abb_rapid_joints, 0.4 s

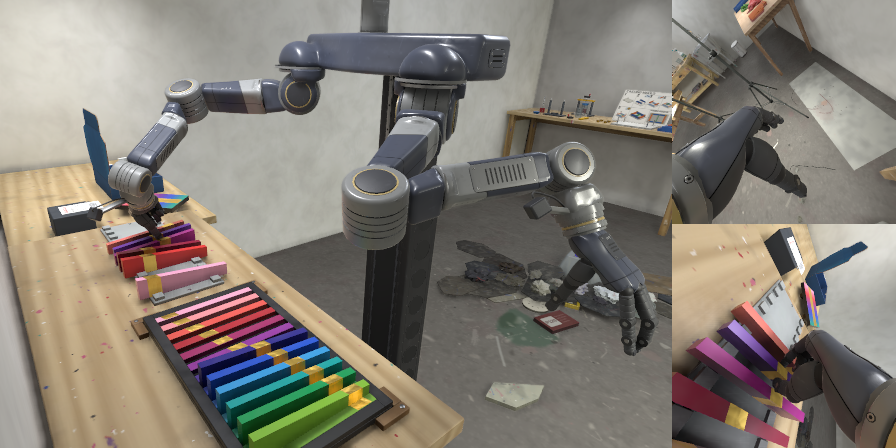R joints 38 82 -115 72 71 -102 119, 444 -352 896, -40 -1 -91, 2 -100 0, 8, tips 15 30 124, 15 63 126, 7 43 74, -10 40 66, -22 39 60. L joints 32 72 92 121 -41 -83 -63, 90 570 999, 4 -4 -100, -4 -100 4, 96, tips 15 12 123, 21 -106 124, 4 -106 125, -13 -107 122, -28 -104 102. Torso joints 639. Base. Camera 730 743 1371, -59 -71 -38, -78 62 3
T_ROB_R: MoveAbsJ [38.4,82.0,-115.5,72.3,71.0,-102.5,119.0], vmax, fine, tool0;
T_ROB_R: g_MoveTo 7.6;
T_ROB_R: Set_thumb [15.0,30.4,124.0];
T_ROB_R: Set_index [15.2,63.0,125.6];
T_ROB_R: Set_middle [6.6,43.0,74.0];
T_ROB_R: Set_ring [-9.7,40.3,65.7];
T_ROB_R: Set_little [-21.6,39.1,59.7];
T_ROB_L: MoveAbsJ [32.0,72.1,92.5,120.9,-41.4,-83.5,-63.4], vmax, fine, tool0;
T_ROB_L: g_MoveTo 96.0;
T_ROB_L: Set_thumb [15.0,12.0,123.1];
T_ROB_L: Set_index [21.1,-105.7,124.2];
T_ROB_L: Set_middle [4.0,-106.2,125.3];
T_ROB_L: Set_ring [-12.6,-106.9,121.6];
T_ROB_L: Set_little [-28.2,-104.4,102.2];
Set_torso [639.2];
Set_base [0.0,0.0,0.0];

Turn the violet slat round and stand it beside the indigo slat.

T_ROB_R: g_MoveTo 0.8;
T_ROB_R: Set_thumb [15.0,34.4,124.0];
T_ROB_R: Set_index [16.4,56.0,125.7];
T_ROB_R: Set_middle [6.4,43.1,73.4];
T_ROB_R: Set_ring [-10.2,40.0,65.5];
T_ROB_R: Set_little [-21.4,39.1,59.8];
